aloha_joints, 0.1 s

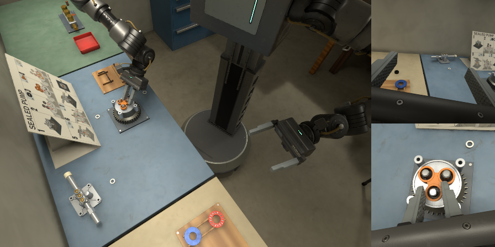R joints 83 34 -123 126 -59 -64 -5, 478 -242 100, 62 -1 -79, -1 -100 0, 26. L joints -29 76 -7 133 18 -3 -127, 457 331 304, 84 -54 -7, -55 -84 -5, 110. Torso joints 868. Base. Camera 811 324 868, -43 -32 -84, -61 79 1
[-0.514, 1.330, -0.122, 2.324, 0.308, -0.055, -2.211, 1.00, 1.440, 0.602, -2.139, 2.201, -1.032, -1.115, -0.081, 0.24, 0.868, 0.000, 0.000, 0.000]

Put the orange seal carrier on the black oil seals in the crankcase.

[-0.516, 1.331, -0.121, 2.324, 0.309, -0.054, -2.211, 1.00, 1.439, 0.601, -2.139, 2.200, -1.031, -1.116, -0.083, 0.16, 0.868, 0.000, 0.000, 0.000]
